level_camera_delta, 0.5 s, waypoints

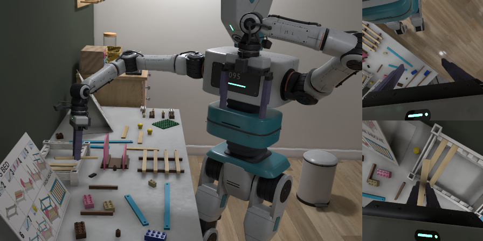R -378 673 1432, -3 98 -19, -43 16 89, 21. L 208 354 1152, 0 100 0, 78 0 -63, 128. Base. Camera 772, 2 33 94, 100 -6 0

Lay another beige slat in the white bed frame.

R420503586494534495480 L500500500500500500500 B500500500
